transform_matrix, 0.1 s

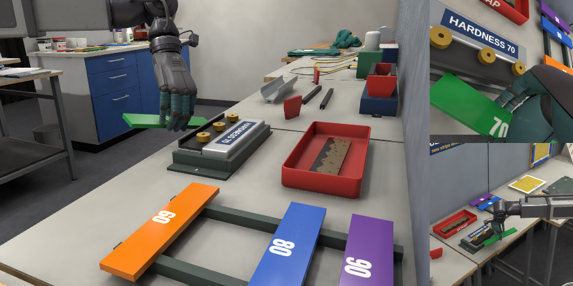R 642 70 62, -25 13 -96, 49 -84 -24, 40, tips 14 16 122, 22 71 123, 4 72 123, -12 72 119, -28 67 108. Base. Camera 686 -621 262, 5 94 -35, 100 -7 -4
matrix: 0.838 0.487 -0.245 0.642 0.526 -0.840 0.130 0.070 -0.143 -0.238 -0.961 0.062; gripper: 0.040; thumb: 0.014 0.016 0.122; index: 0.022 0.071 0.123; middle: 0.004 0.072 0.123; ring: -0.012 0.072 0.119; little: -0.028 0.067 0.108
base: 0.000 0.000 0.000

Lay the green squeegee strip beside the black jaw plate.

matrix: 0.845 0.500 -0.190 0.641 0.524 -0.846 0.102 0.070 -0.109 -0.186 -0.977 0.058; gripper: 0.026; thumb: 0.017 0.052 0.111; index: 0.020 0.050 0.118; middle: 0.004 0.062 0.120; ring: -0.012 0.066 0.119; little: -0.027 0.067 0.108
